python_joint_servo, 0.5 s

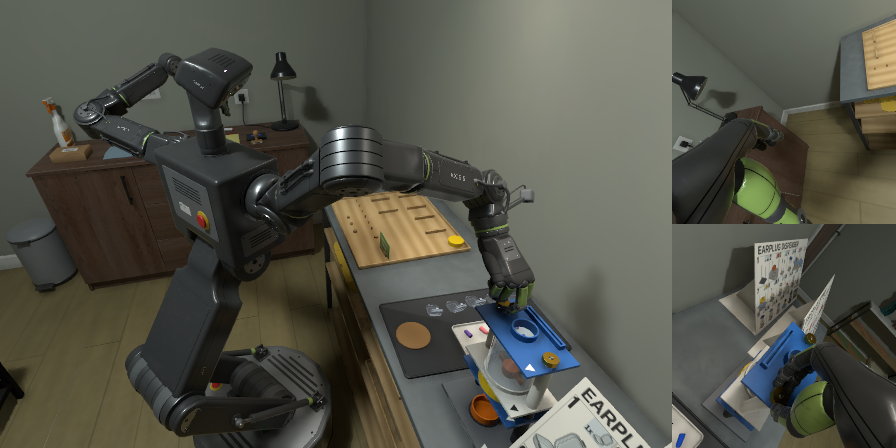R joints 22 133 -48 106 90 -73 110, 198 -658 274, 1 3 -100, -43 -90 -4, 15, tips 13 32 124, 24 62 125, 6 62 125, -10 42 56, -22 42 51. L joints 62 115 -35 112 109 -75 7, 312 483 385, 0 0 -100, -100 0 0, 96, tips 15 12 123, 21 -106 124, 4 -106 125, -13 -107 122, -28 -104 102. Torso joints 395. Base. Camera -415 -793 815, 61 57 -55, 67 -74 -3
right.servo_j([0.377, 2.315, -0.844, 1.845, 1.568, -1.281, 1.921])
right.gripper.move(0.015)
right.move_thumb(0.013, 0.032, 0.124)
right.move_index(0.024, 0.062, 0.125)
right.move_middle(0.006, 0.062, 0.125)
right.move_ring(-0.010, 0.042, 0.056)
right.move_little(-0.022, 0.042, 0.051)
left.servo_j([1.081, 2.006, -0.613, 1.951, 1.895, -1.307, 0.116])
left.gripper.move(0.096)
left.move_thumb(0.015, 0.012, 0.123)
left.move_index(0.021, -0.106, 0.124)
left.move_middle(0.004, -0.106, 0.125)
left.move_ring(-0.013, -0.107, 0.122)
left.move_little(-0.028, -0.104, 0.102)
torso.move(0.395)
base.move(0.000, 0.000, 0.000)

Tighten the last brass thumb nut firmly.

right.servo_j([0.337, 2.303, -0.814, 1.821, 1.593, -1.332, 1.991])
right.gripper.move(0.000)
right.move_thumb(0.022, 0.065, 0.108)
right.move_index(0.021, 0.046, 0.119)
right.move_middle(0.005, 0.046, 0.117)
right.move_ring(-0.010, 0.043, 0.055)
right.move_little(-0.021, 0.042, 0.051)
